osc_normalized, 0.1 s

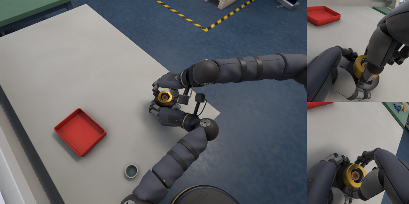R 623 -68 909, 0 0 -100, 92 40 0, 58, tips 15 11 125, 24 83 125, 5 84 126, -10 40 61, -22 40 54. L 616 -63 871, 70 -41 -59, -50 -87 1, 78, tips 15 1 124, 24 -93 125, 6 -92 125, -10 -43 56, -22 -42 51. Camera 376 189 1458, 40 -32 -86, -59 -81 3

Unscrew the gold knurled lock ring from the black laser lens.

[0.004, -0.001, -0.003, 0.003, 0.001, -0.314, -0.39, 0.000, -0.016, 0.000, -0.006, 0.018, 0.000, 0.000, 0.019, 0.000, 0.000, 0.000, 0.012, -0.001, 0.000, 0.012, 0.000, 0.000, 0.000, 0.000, 0.000, 0.000, -0.33, 0.000, 0.000, 0.000, 0.000, 0.000, 0.000, 0.000, 0.000, 0.000, 0.000, 0.000, 0.000, 0.000, 0.000, 0.000]
